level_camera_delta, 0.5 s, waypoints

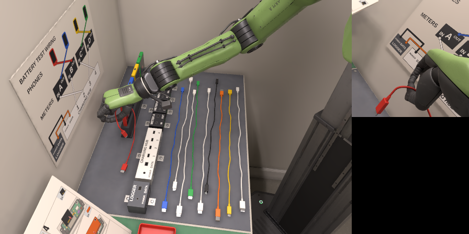R -203 645 591, -46 89 -6, -83 -45 -33, 0, tips 17 41 108, 19 51 108, 7 43 69, -10 41 61. Base. Camera 824, 0 73 69, 100 0 0

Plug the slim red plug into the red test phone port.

R485508493488519487500t501503498i501496498m500500500r500501500 B500500500
